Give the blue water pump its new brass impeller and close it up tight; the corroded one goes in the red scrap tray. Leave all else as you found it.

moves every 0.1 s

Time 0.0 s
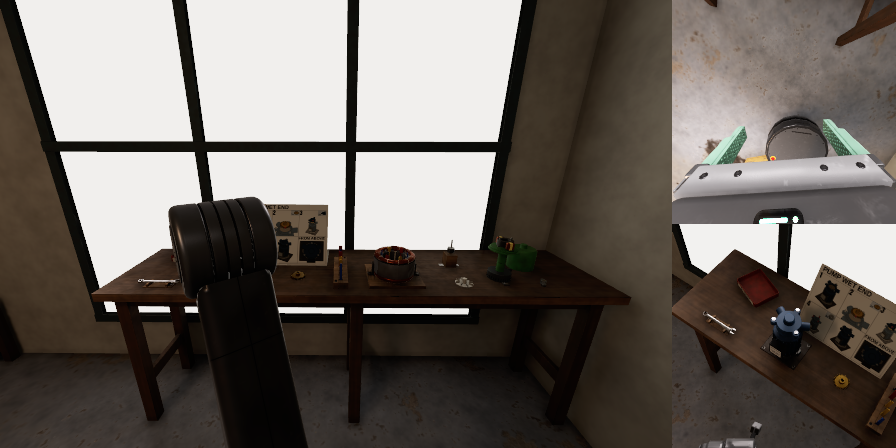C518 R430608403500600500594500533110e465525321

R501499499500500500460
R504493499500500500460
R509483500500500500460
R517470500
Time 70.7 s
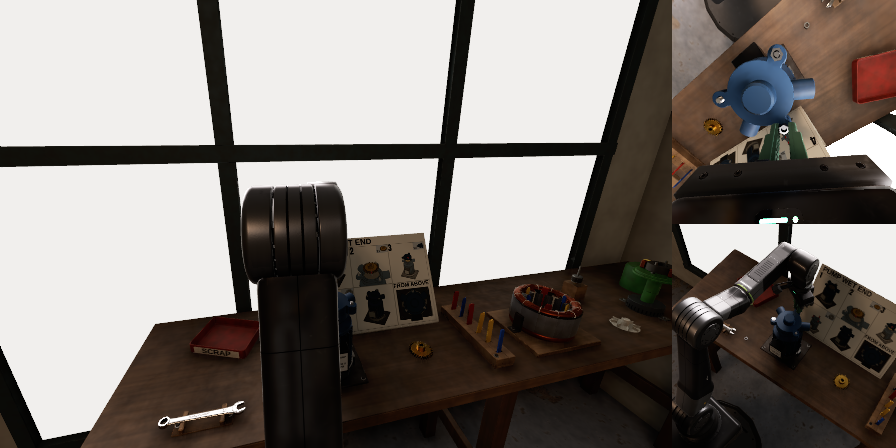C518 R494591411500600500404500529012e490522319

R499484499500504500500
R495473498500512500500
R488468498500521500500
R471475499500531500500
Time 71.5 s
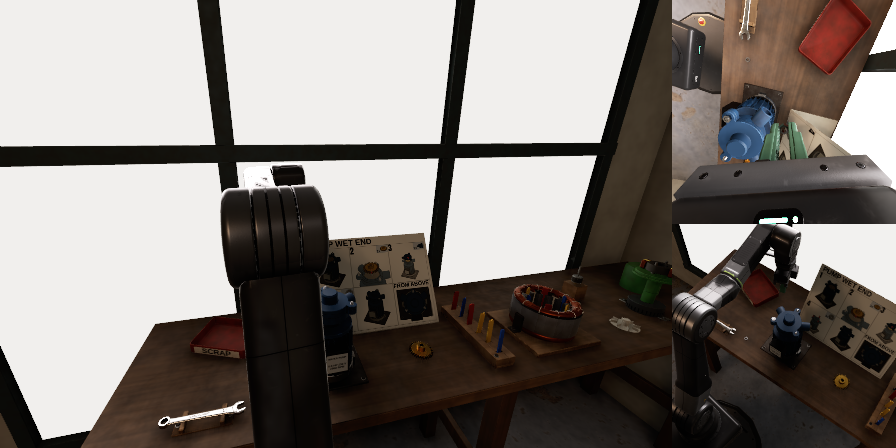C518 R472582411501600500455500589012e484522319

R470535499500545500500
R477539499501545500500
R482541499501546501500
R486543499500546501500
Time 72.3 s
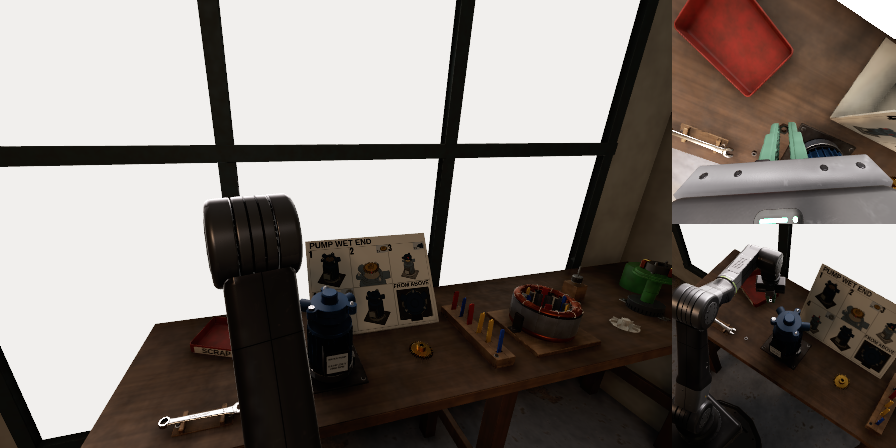C518 R456620411501600500578499563012e476527327

R497554499500541501500
R499546499501533500500
R500535499501523500500
R500524499500512500500
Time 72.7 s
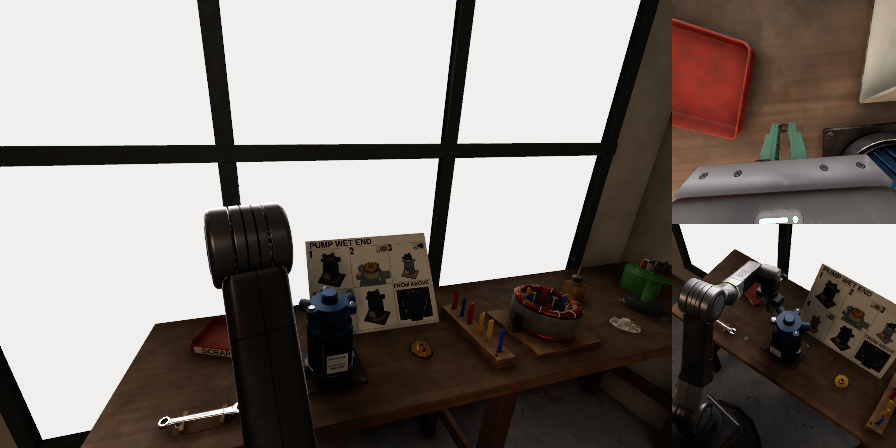C518 R455640410501600500598499518012e472531334

R500516499500505500500
R500507500
R501501499
hold
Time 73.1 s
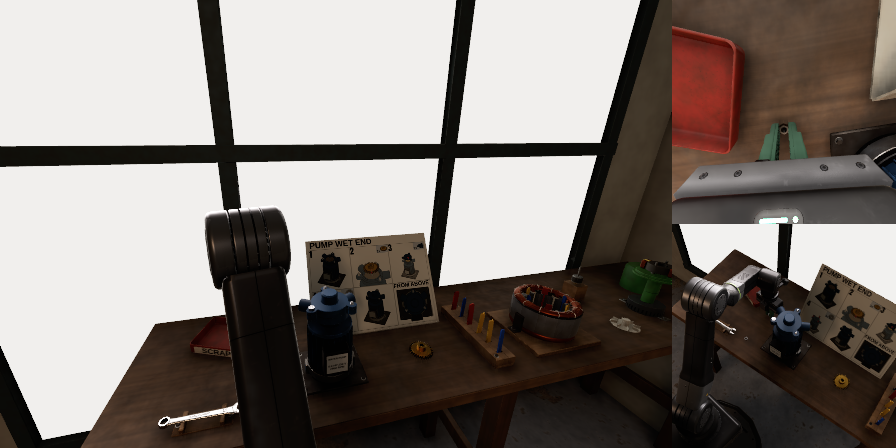C518 R455645410501600500599499514012e471532336

hold
R500499499500500500514
hold
hold
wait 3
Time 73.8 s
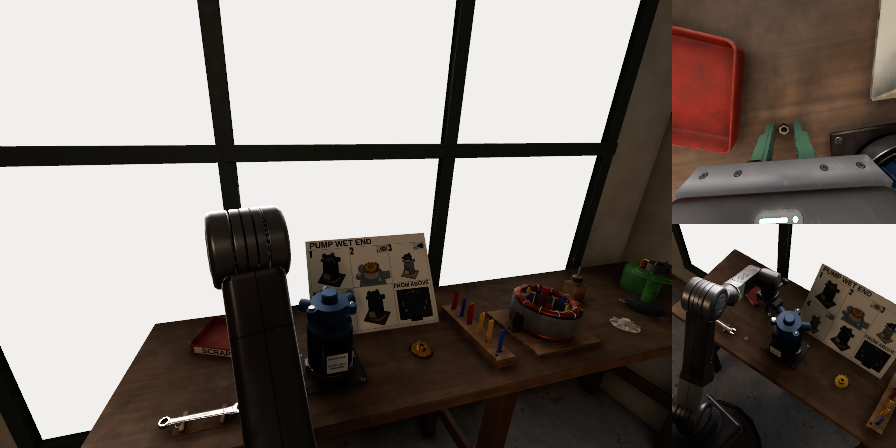C518 R455644410501600500599499514026e471532336

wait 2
R501487500500503500500
R501472499500508500500
R502456498500518501500
R502446497500529501500
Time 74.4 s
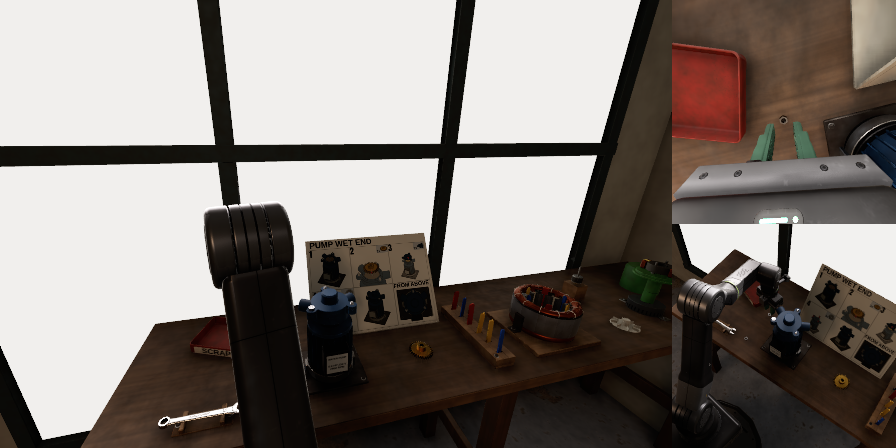C518 R456634410500600500600500500026e474529331

R505441496500537500500
R507440495500542500500
R511441492500545500500
R514443489500546500500
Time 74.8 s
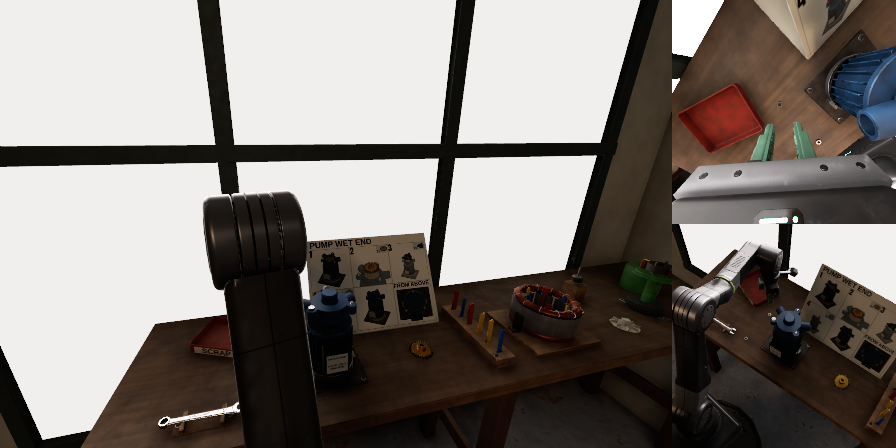C518 R458608408500600500582500442026e479524321

R519447485500547500500
R525451481500547500500
R533459475500546500500
R540468470500544500500
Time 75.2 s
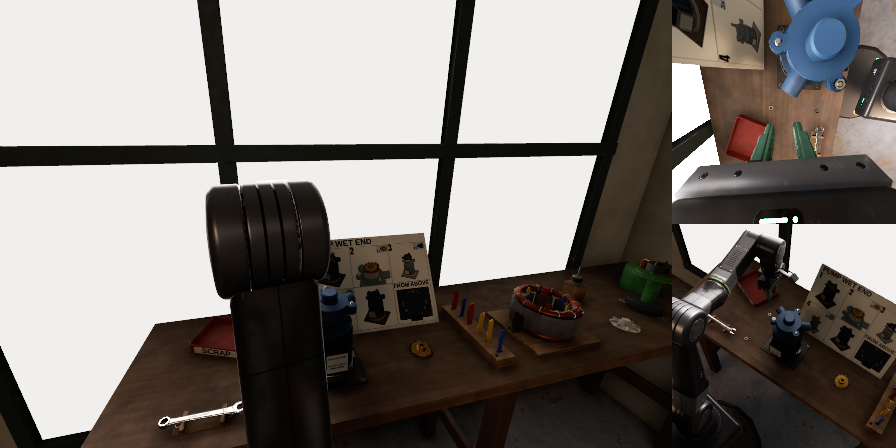C518 R469587400500600501525501403026e486519309

R544483468499539500500
R542497469499533500500
R529510478500524500500
R514517489500514500500
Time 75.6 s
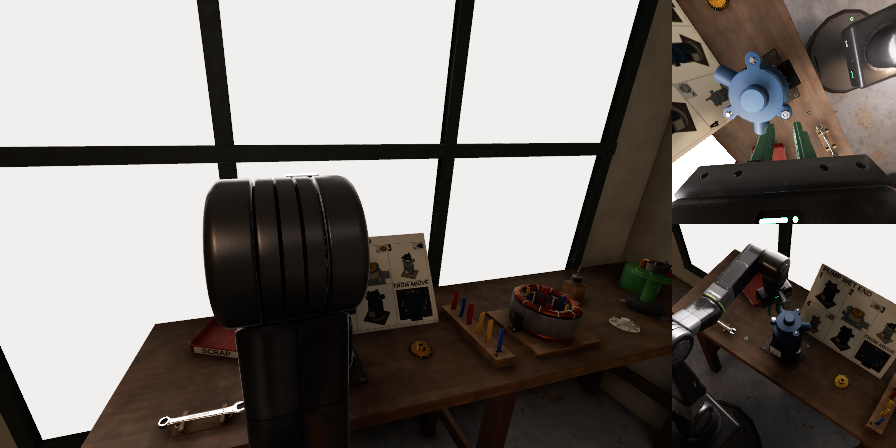C518 R485585388500600501476500403026e492517296

R505513496500506499500
hold
hold
R500500500
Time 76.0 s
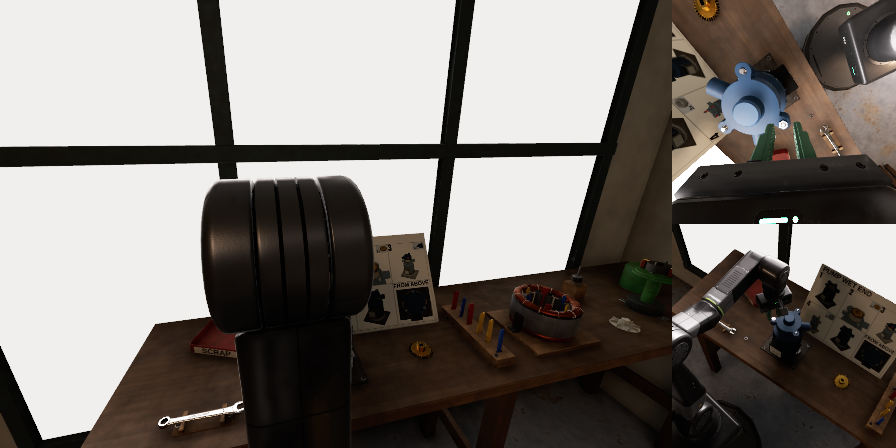C518 R487588387500600501471501404026e492517296

hold
hold
R500500500
hold
hold
R500500500
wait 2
R500504500
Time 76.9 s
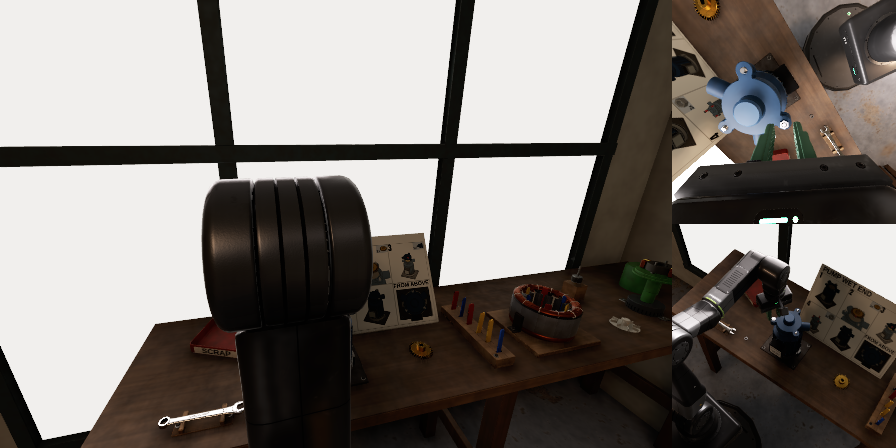C518 R487588388500600500471501404026e492517296

R500508500
R500510499
R500509499
R500506500
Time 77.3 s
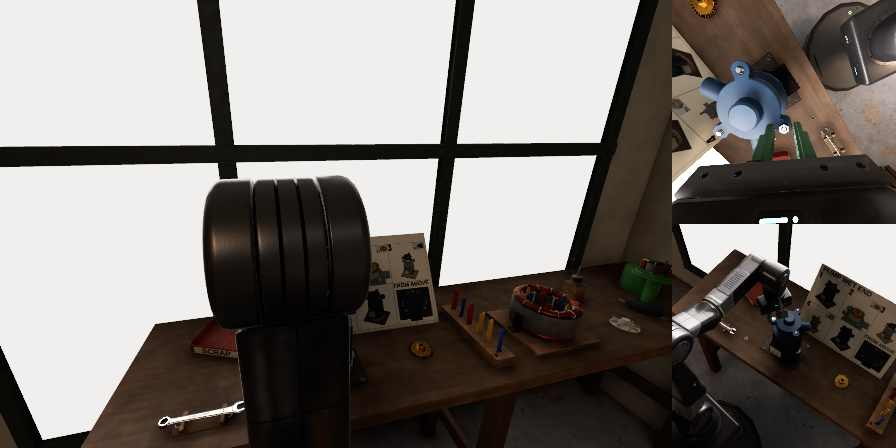C518 R487592388501600500471501404026e492517297

R500502500
hold
R500499499500500501474
hold
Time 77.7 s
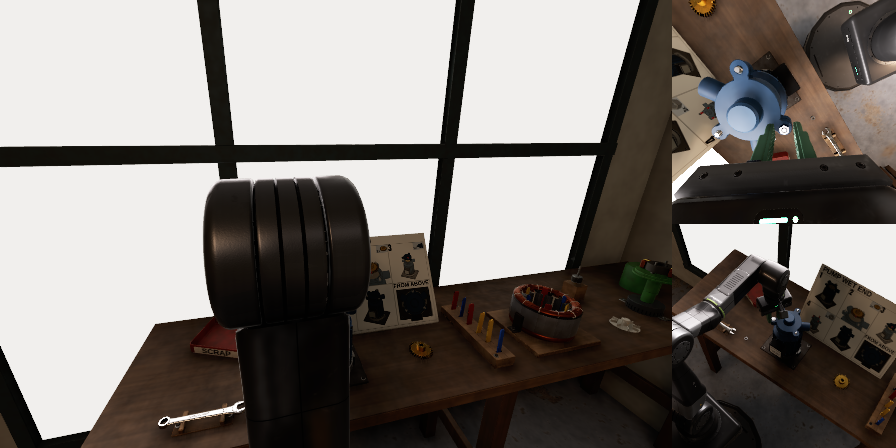C518 R487593388500600500471501404026e492517297

hold
hold
hold
hold
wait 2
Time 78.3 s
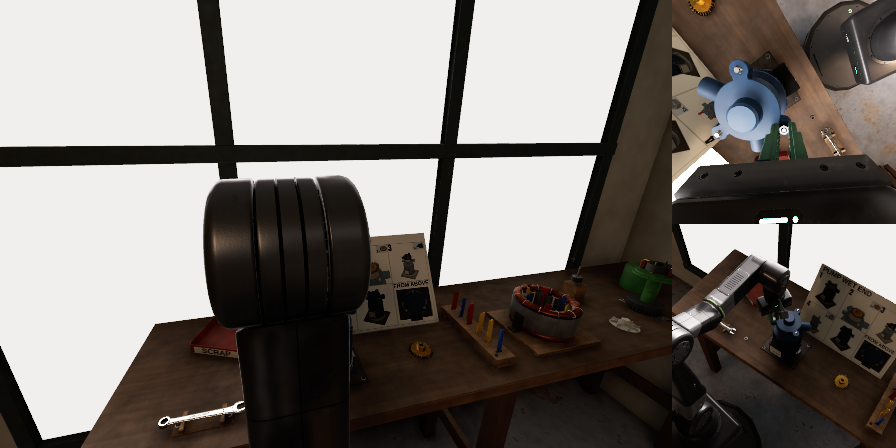C518 R487593388500600500471500404012e492517297

R500500500500476499500
R500500500500453499500
R500500500500444500500
R500500500500443500500
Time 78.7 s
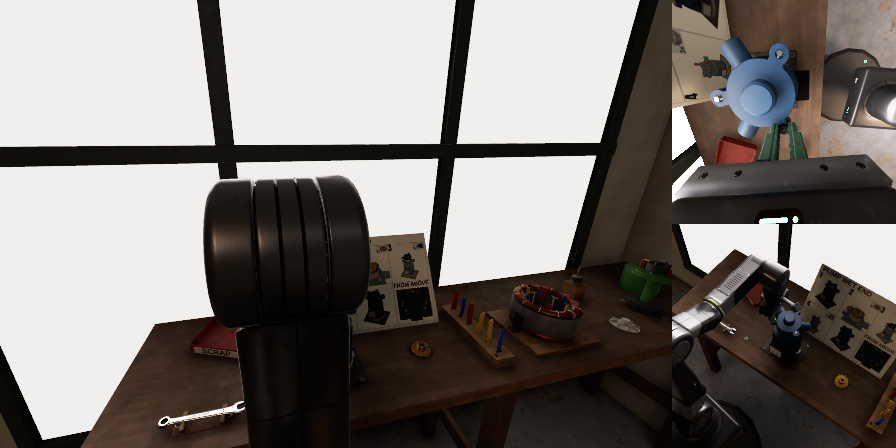C518 R486593388500600500536500407012e492517297

R500500500500443500500
R500500500500443500500
R500500500500443500500
R500500500500442500500
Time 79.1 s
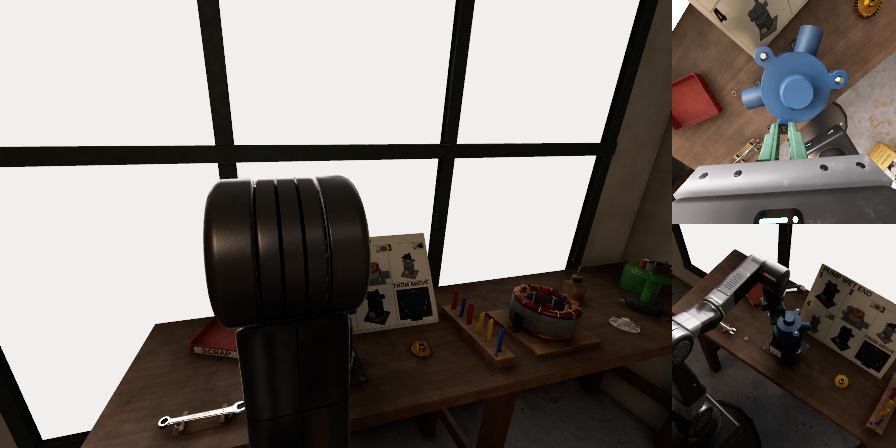C518 R486593388500600500594500466012e492517297

R500500500500442500500
R500500500500443500500
R500500500500443500500
R500500500500443500500
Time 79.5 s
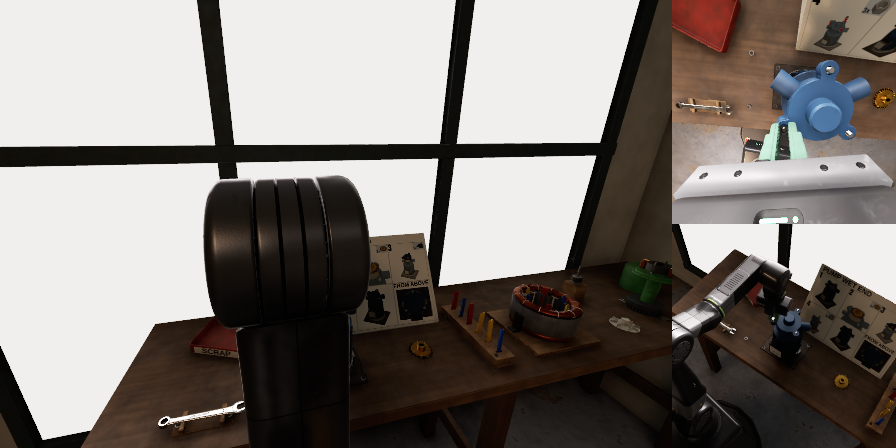C518 R487593388500600500587500550012e492517297

R500500500500443500500
R500500500500443500500
R500500500500443500500
R500500500500443500500
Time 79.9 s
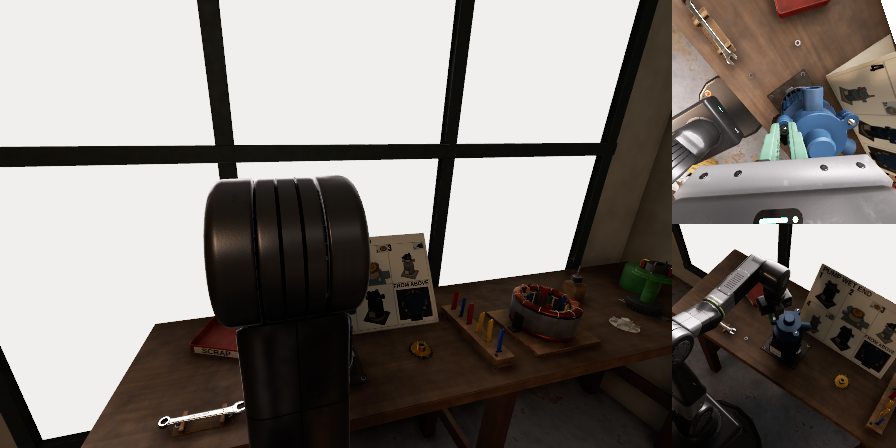C518 R487592388500600500520500598012e492517297

R500500500500442500500
R500500500500442500500
R500500500500443500500
R500500500500443500500
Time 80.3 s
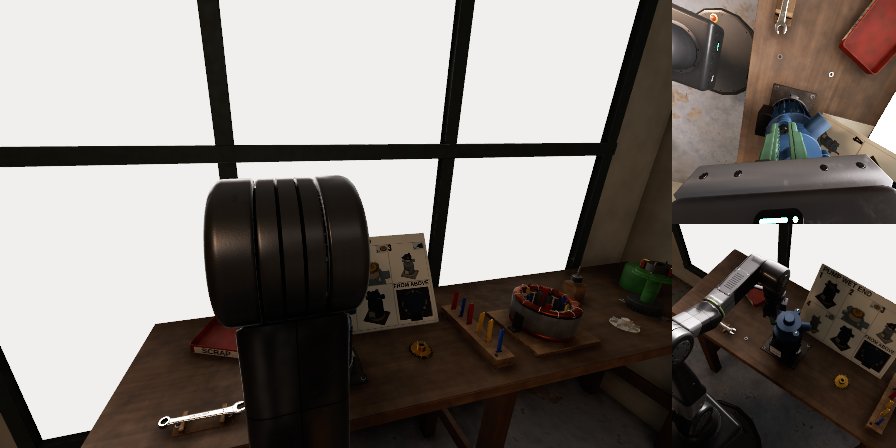C518 R487592388500600500438500579012e492517297

R500500500500443500500
R500500500500447500510
R500500500500466500509
hold
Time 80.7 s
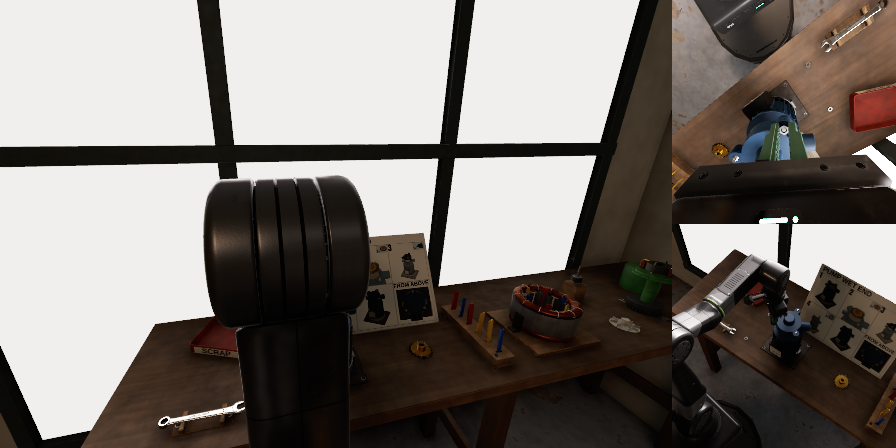C518 R487592388500600500404500529012e492517297

hold
hold
hold
R500499499500504500500
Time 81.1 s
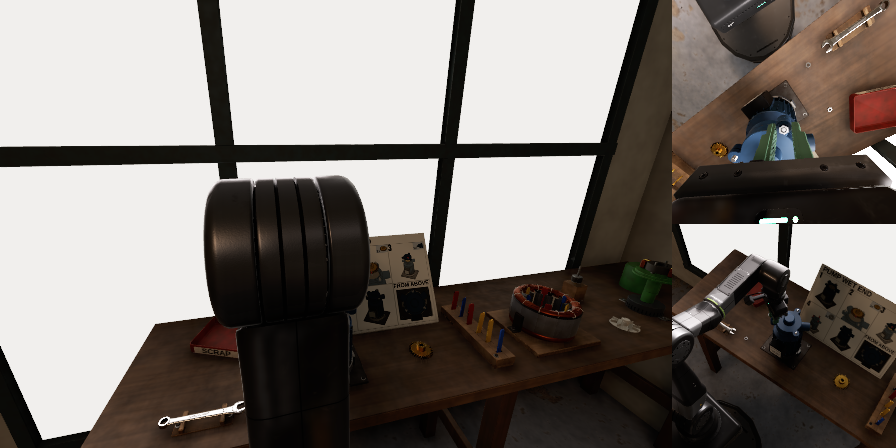C518 R487593388500600500404500529021e492517297

R500499499500524500500
R500499500500546500500
R500500500500556500500
R500500499500558500500
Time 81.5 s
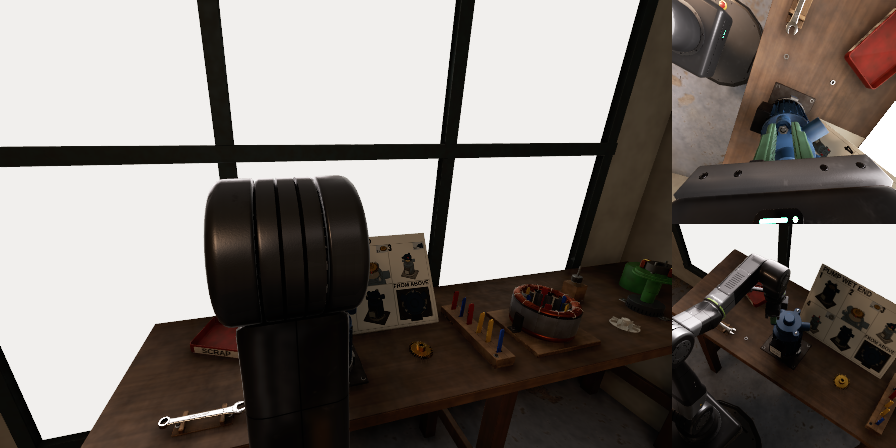C518 R486593388500600500443500582021e492517297

R500500499500558500500
R500499499500558500500
R500500500500558500500
R500500500500558500500
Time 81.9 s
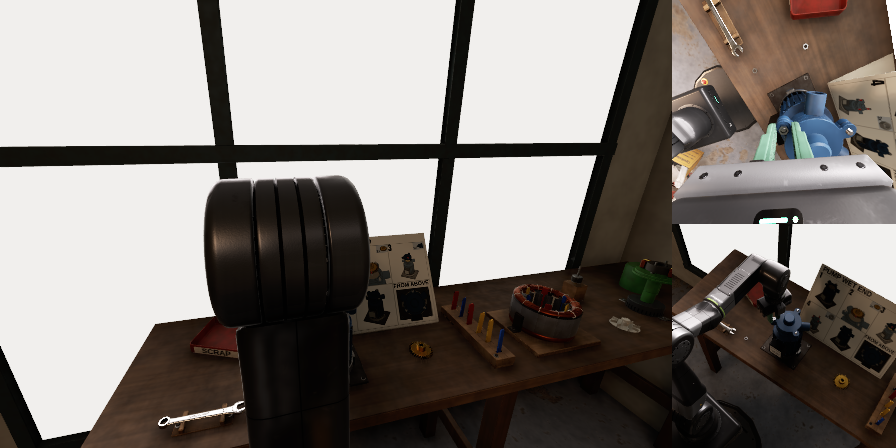C518 R486592388500600500515500599021e492517297

R500500499500558500500
R500499499500558500500
R500499499500558500500
R501500500500558500500
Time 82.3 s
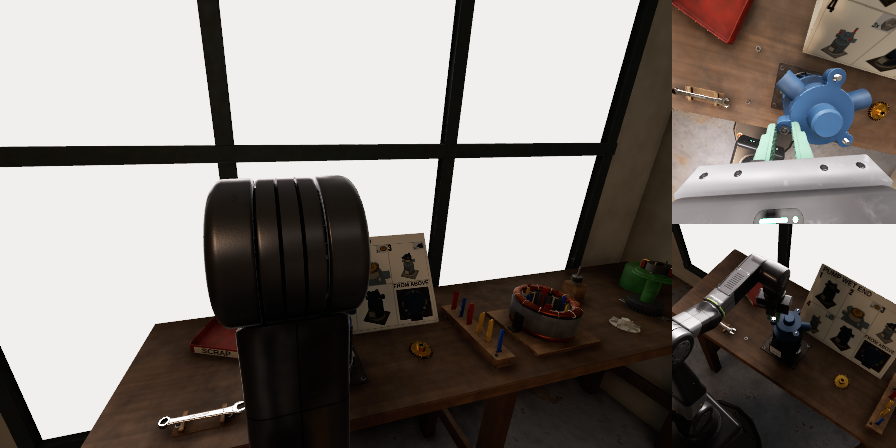C518 R486592388500600500585500552021e492517297

R501500500500559500500
R500500500500559500500
R500499499500558500500
R500499499500558500500
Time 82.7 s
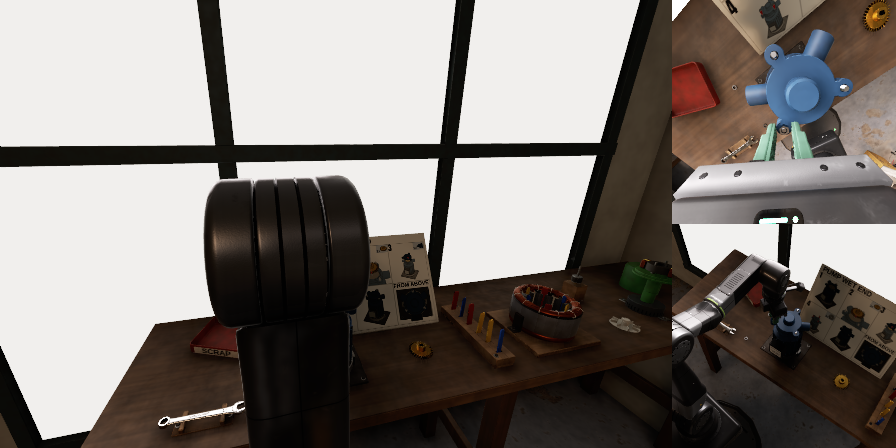C518 R487592388500600500591500457021e492517297

R500500499500558500500
R500500500500558500500
R500500500500558500500
R500499499500558500500
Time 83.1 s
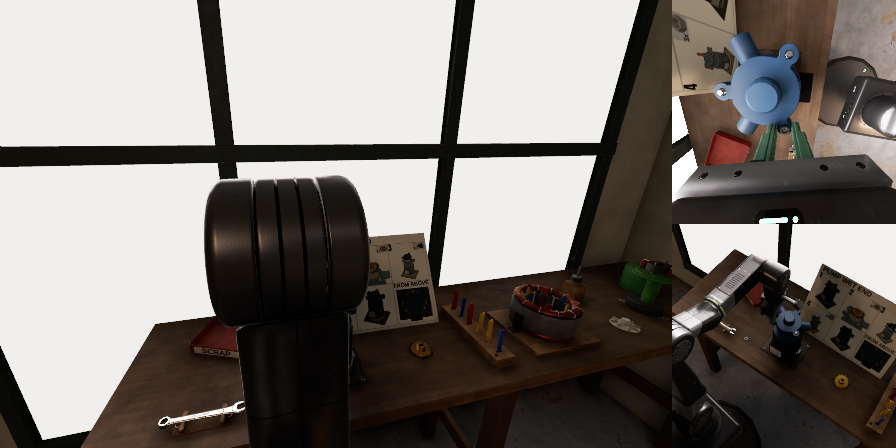C518 R487593388500600500526500403021e492517297

R500499499500558500500
R500499499501558500500
R500500500501558500500
R500500500500554500479
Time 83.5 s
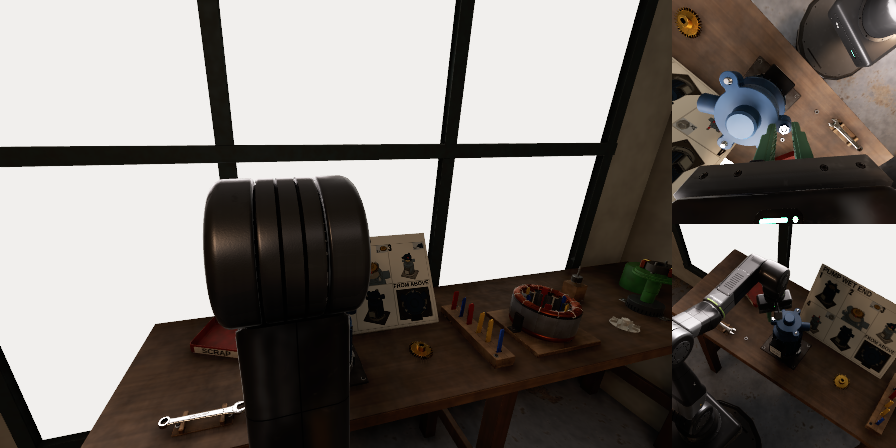C518 R486592388500600500443500418021e492517297

R500500500500534500500
R500500499500512500500
R500499499500502500500
hold
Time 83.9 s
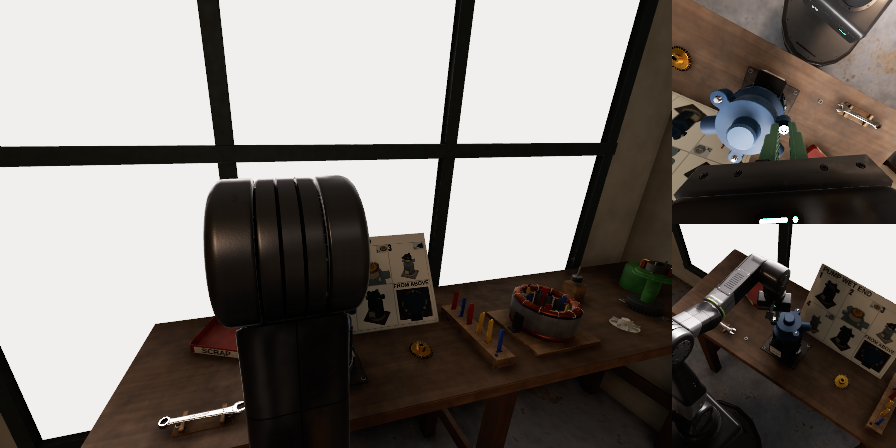C518 R486592388500600500428500431012e492517297

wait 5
R501499499
hold
hold
R501499499500476500500
R501499499500452500500
R501499499500442500500
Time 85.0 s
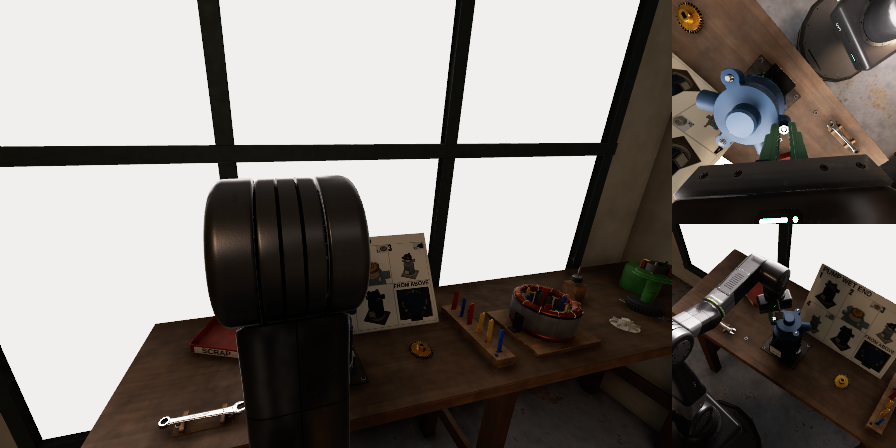C518 R486592388500600500465500406012e492517297

R501499499500441500500
R501499499500442500500
R501499500500442500500
R501499500500441500500
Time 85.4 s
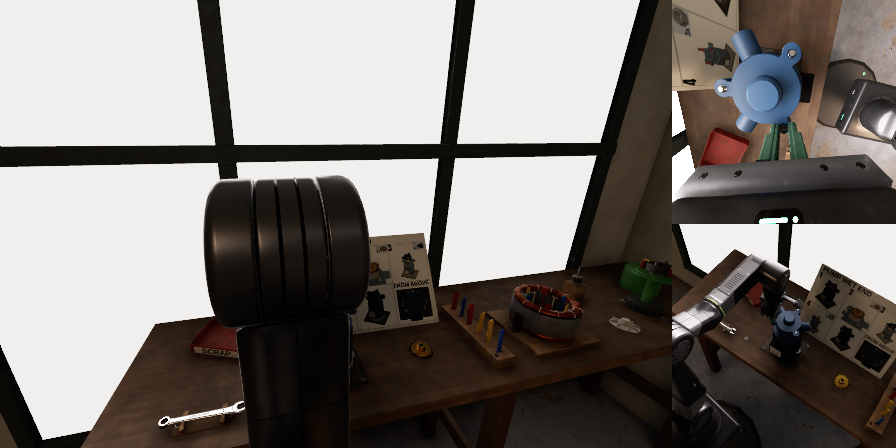C518 R486592388500600500550500413012e492517297

R501499500501441500500
R501499500501442500500
R501499500500442500500
R501499500500442500500
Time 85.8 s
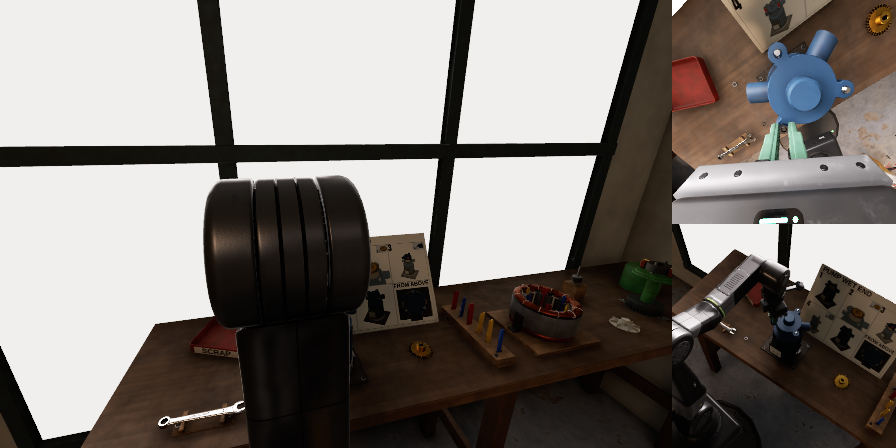C518 R487592388500600500598500483012e492517297

R500499500500442500500
R500499501501442500500
R500499501501442500500
R500499500500441500500
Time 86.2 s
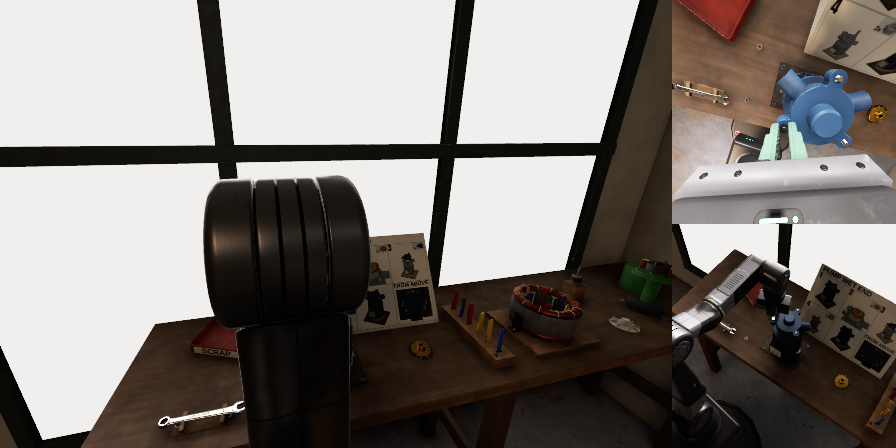C518 R487592388500600500577500564012e492517297

R500499500500441500500
R500499500500442500500
R499498500500442500500
R499498500500442500500
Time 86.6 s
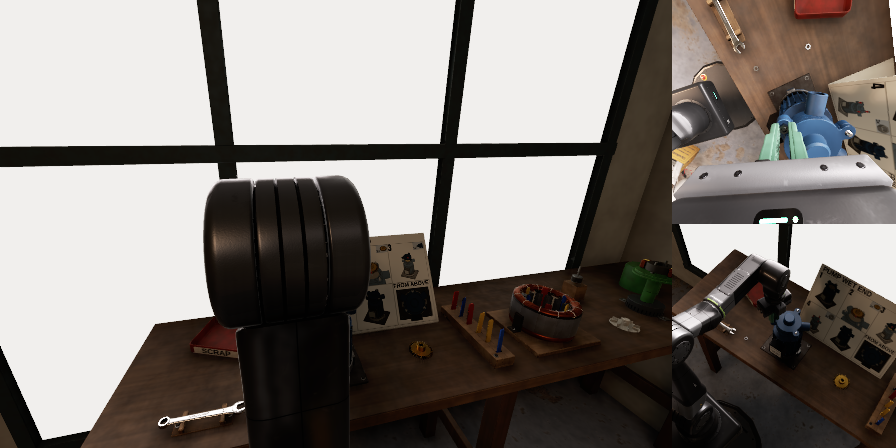C518 R487592388500600500500500600012e492517297

R499498500500442500500
R499498500500442500500
R499498499500442501500
R499498499500442501500
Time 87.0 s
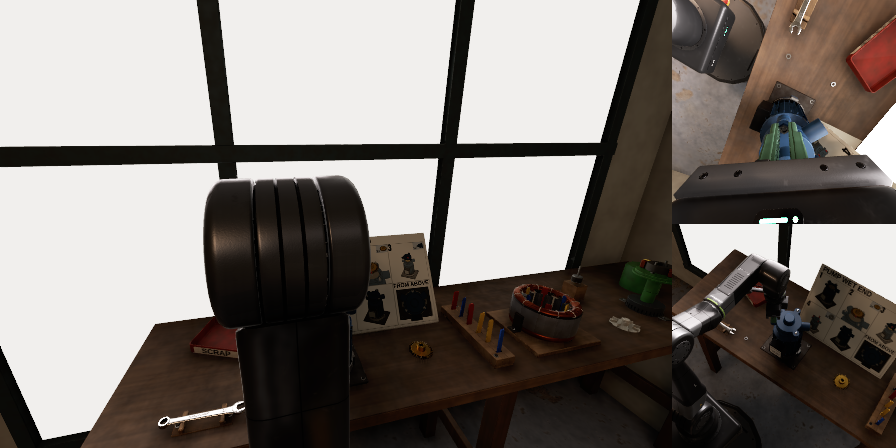C518 R487592388500600500423500564012e492517297

R499498499500446500510
R500499499500466500509
R500499499500487500500
hold
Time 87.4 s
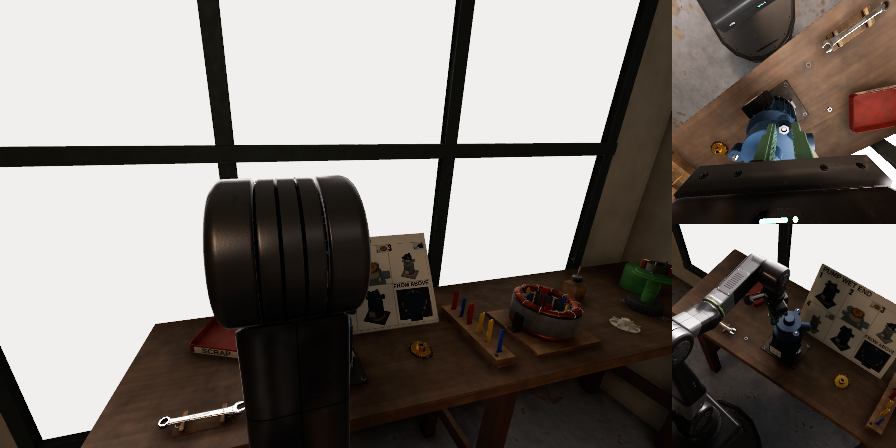C518 R487592388500600500404500528021e492517297

R500499499500504500500
R500499499500525501500
R500500499500546501500
R500500500500556500500
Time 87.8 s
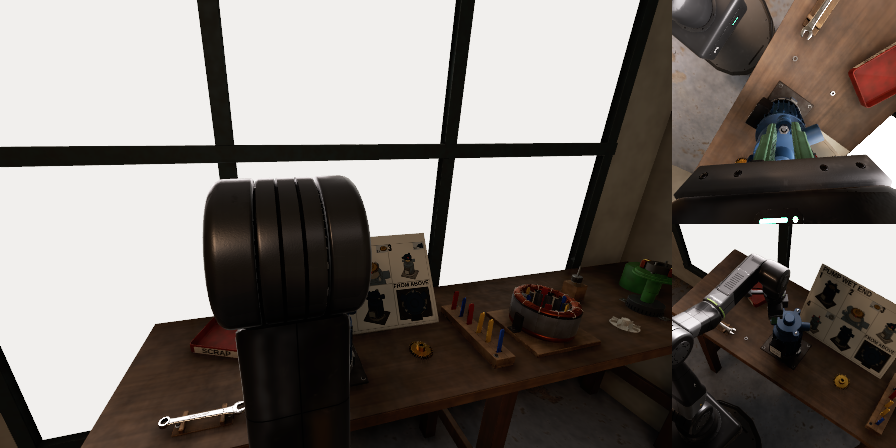C518 R487592388500600500426500567021e492517297

R500500500500558500500
R500499499500559500500
R500499499500559500500
R500500500500558500500
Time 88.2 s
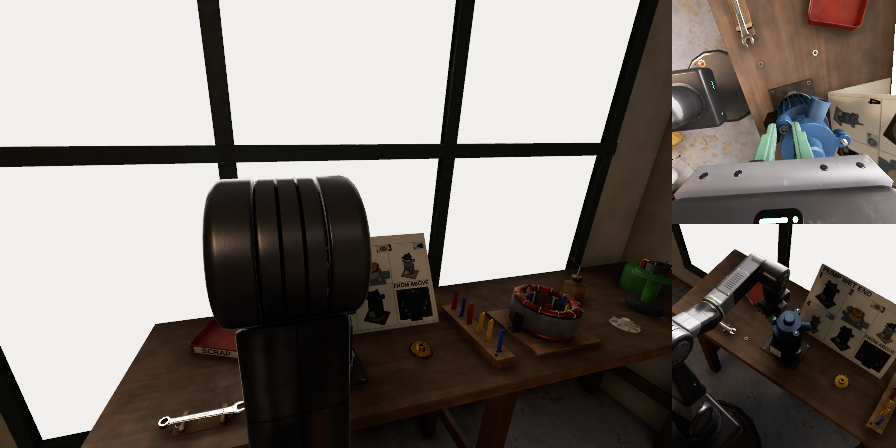C518 R486592388500600500505500600021e492517297

R500500500500558500500
R500500499500558500500
R500499499500558500500
R500499499500558500500
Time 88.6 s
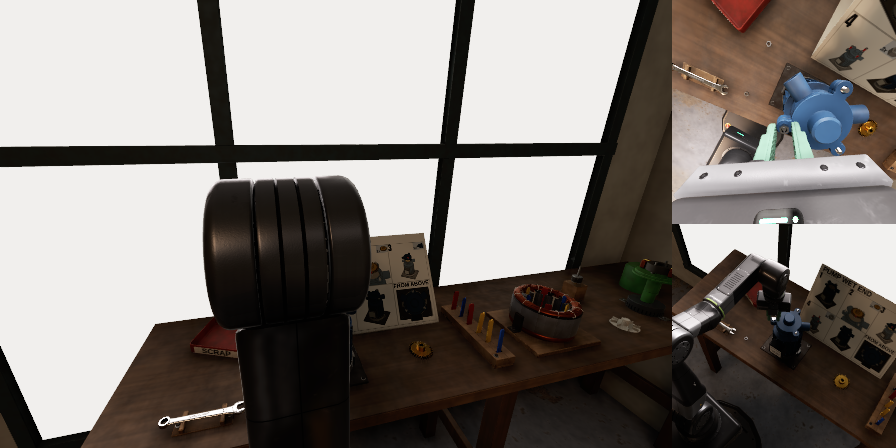C518 R486592388500600500580500561021e492517297

R500500500500558500500
R500500500500558501500
R500500500500558501500
R501499499500558500500
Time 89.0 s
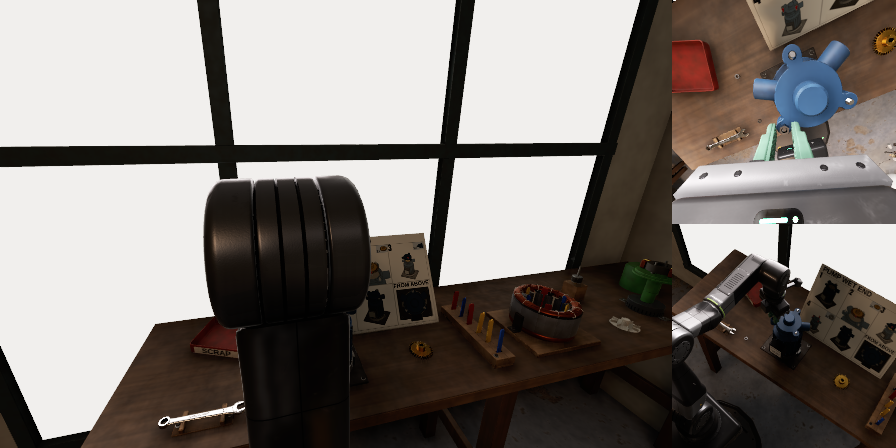C518 R486592388500600500598500478021e492517297

R500499499500558500500
R500500499500558500500
R500500499500558500500
R500500500500558500500
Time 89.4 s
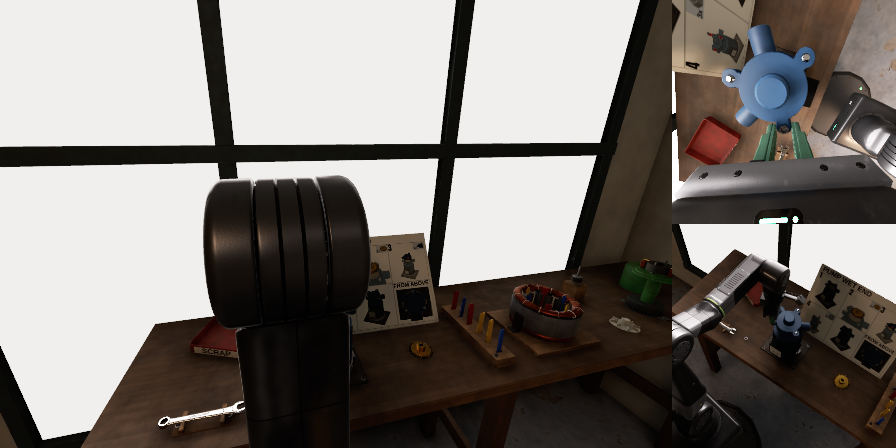C518 R486592388500600500546500411021e492517297

R500499500500558500500
R500500499500558500500
R500500499501559500500
R500499499501559500500
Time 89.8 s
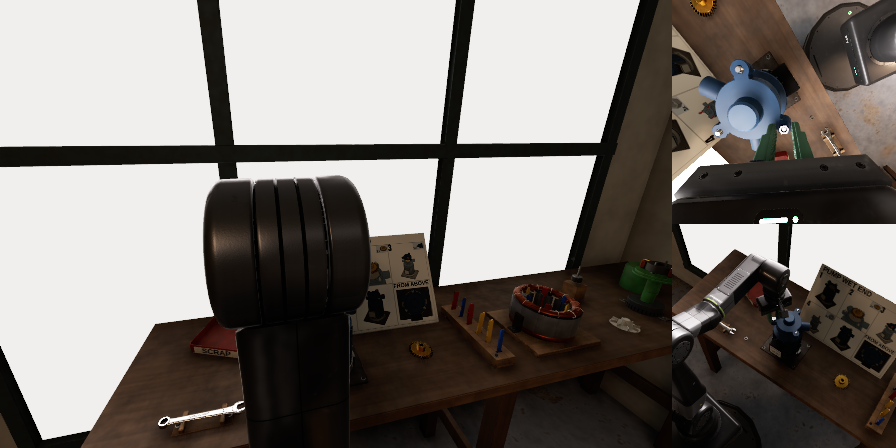C518 R486592388500600500461500408021e492517297

R500499500500554500479
R500500500500533500500
R500500500500512500500
hold
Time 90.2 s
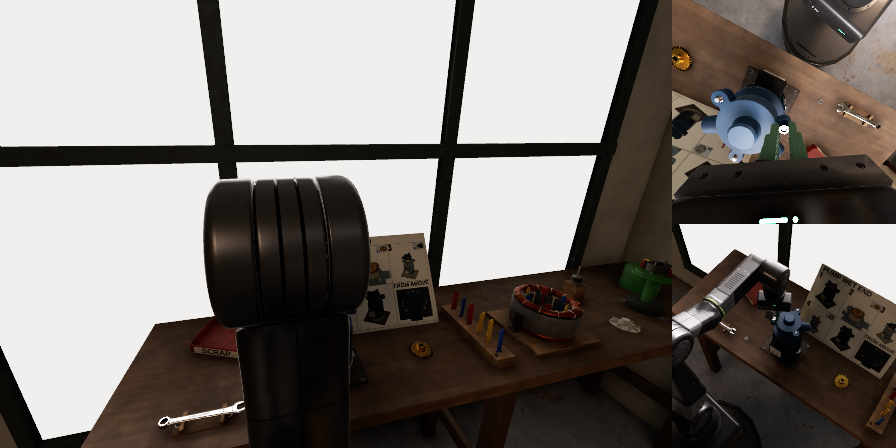C518 R486592388500600500428500431012e492517297

hold
hold
R501499499500476500500
R501499499500451500500
R501499499500442500500
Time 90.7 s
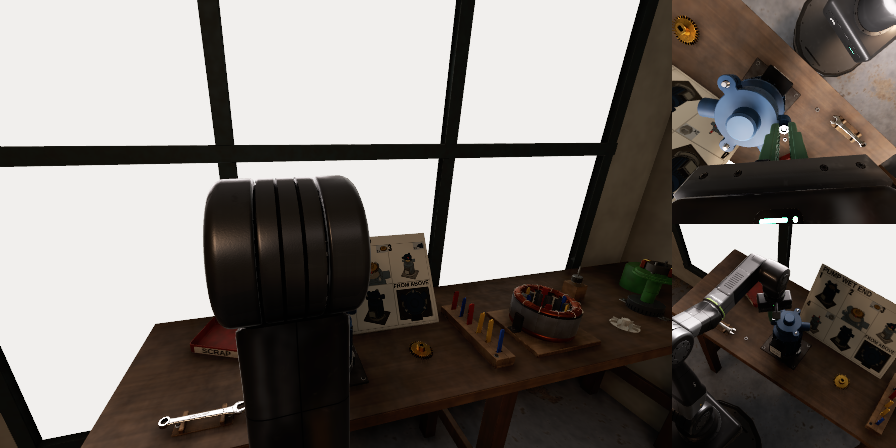C518 R486592388500600500456500410012e492517297

R501499499500442500500
R501499499500442500500
R501499500500442500500
R501499500500442500500
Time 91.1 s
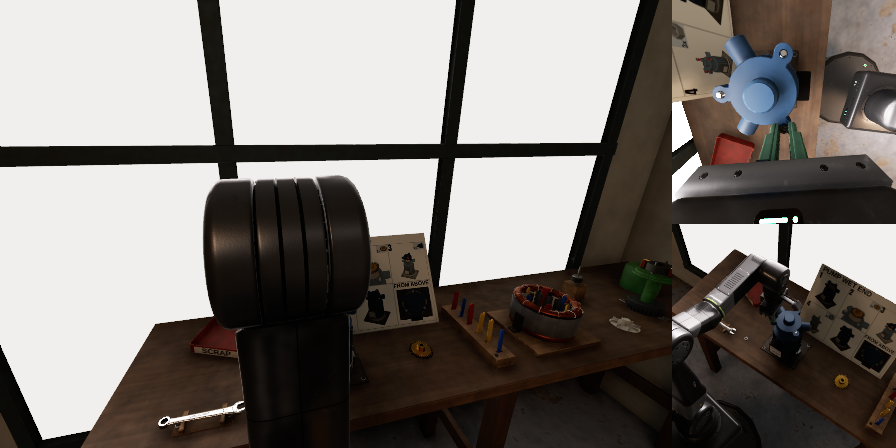C518 R486592388500600500541500409012e492517297

R501499500500442500500
R500499500500442500500
R500499500500442500500
R500499500500442500500
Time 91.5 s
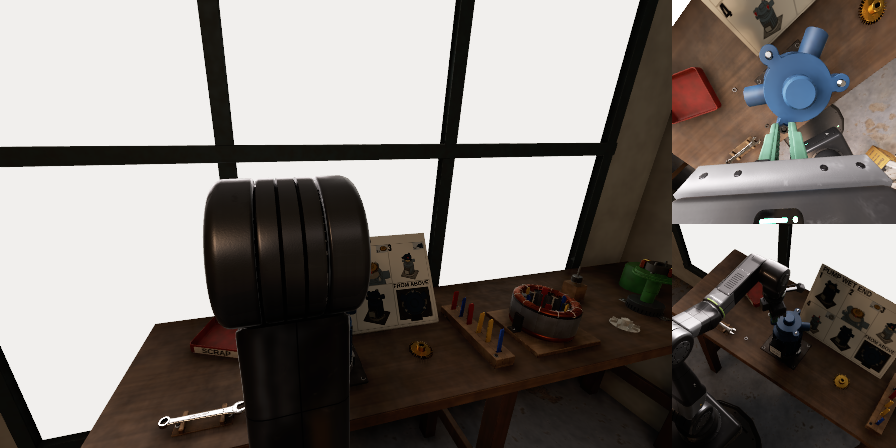C518 R486592388500600500596500472012e492517297

R500499500500442500500
R500499500501442500500
R500499500501442500500
R500499500500442500500
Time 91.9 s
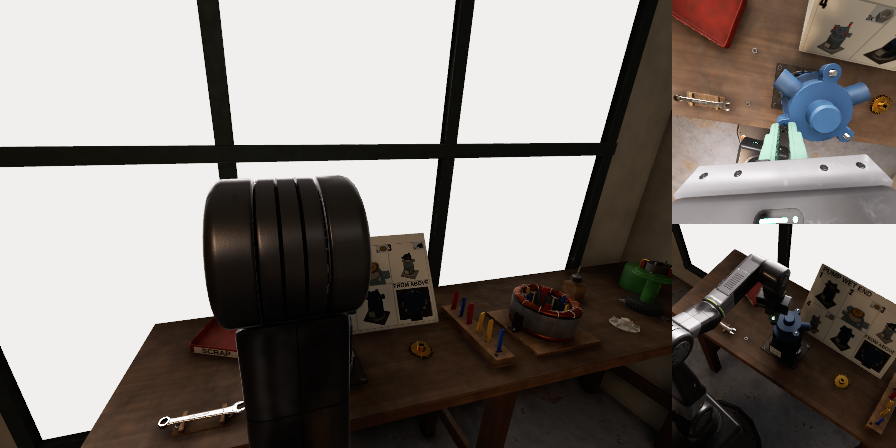C518 R487592388500600500583500555012e492517297

R500499500500442500500
R500499500500442500500
R500499500500441500500
R500499500500441500500
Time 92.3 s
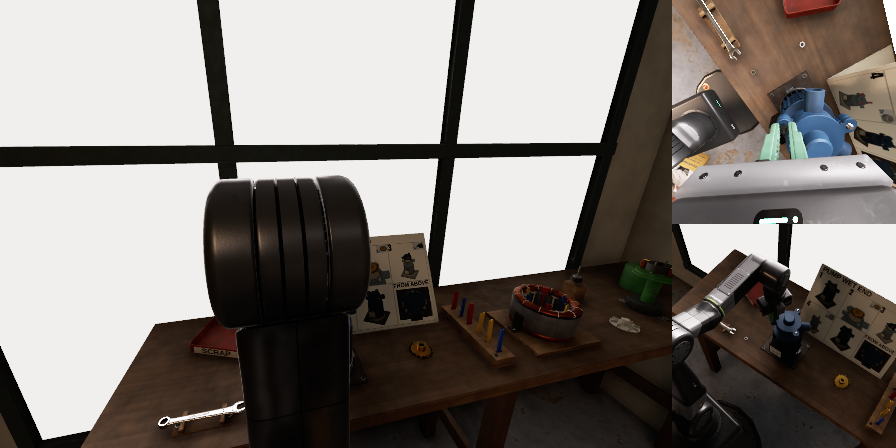C518 R487592388500600500511500599012e492517297

R499499500500442500500
R499499500500442500500
R499499499500442500500
R500499499500442500500
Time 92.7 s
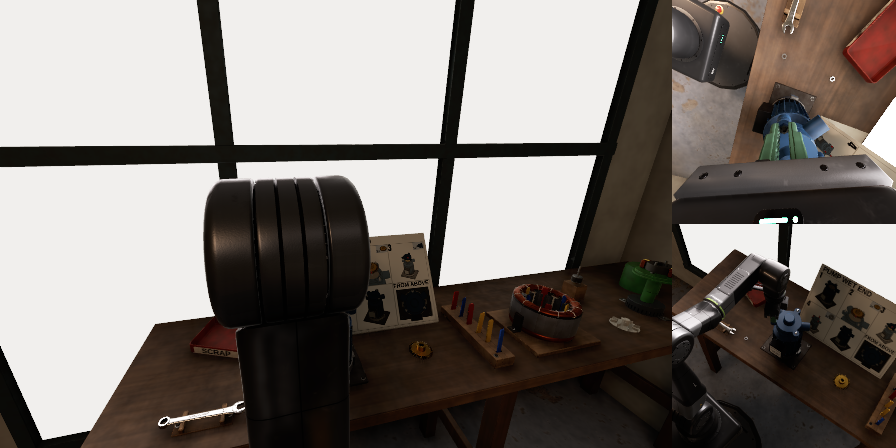C518 R487592388501600500431501572012e492517297

R500499499500446501510
R500499499500466501509
R500499499500488500500
R500499499500498500500
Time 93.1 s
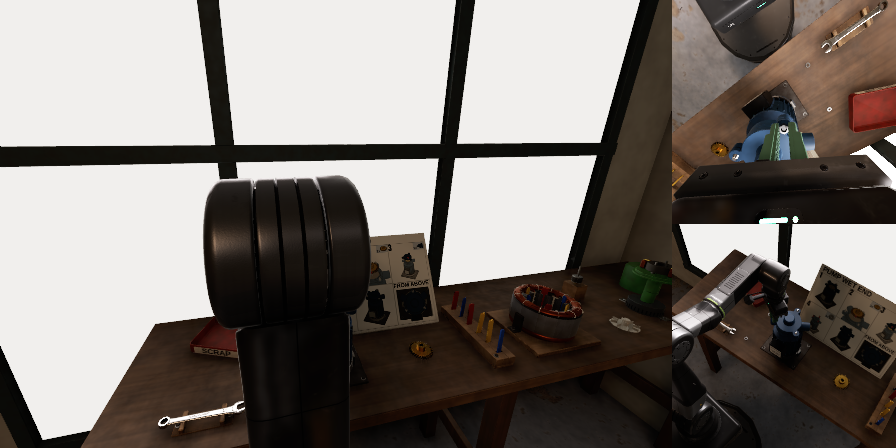C518 R487592388500600500404500528018e492517297

hold
hold
R500500500500504500500
R500500500500525500500
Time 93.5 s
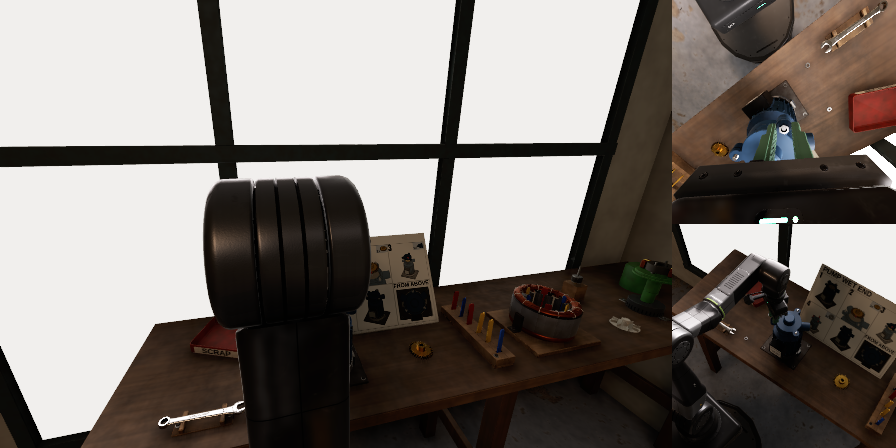C518 R487592388500600500405500530021e492517297

R500500499500546500500
R500500499500556500500
R500499499500558500500
R500499500500558500500
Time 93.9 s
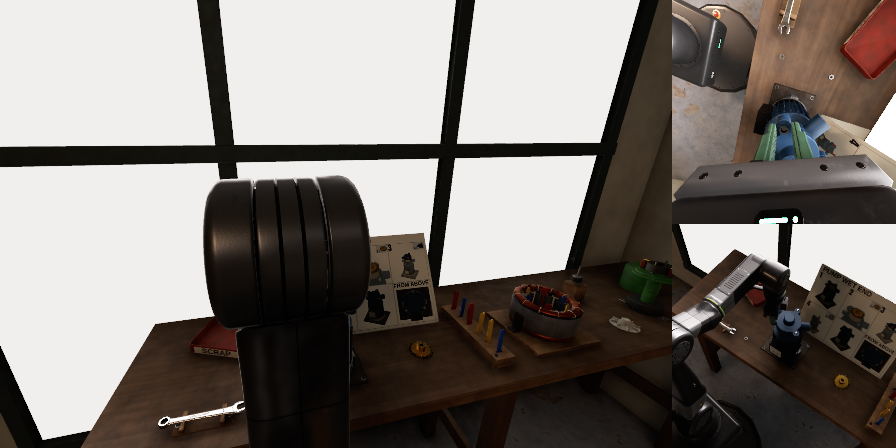C518 R487592388500600500452500588021e492517297

R500500500500558500500
R500500499500558500500
R500500499500558500500
R500500499500558500500
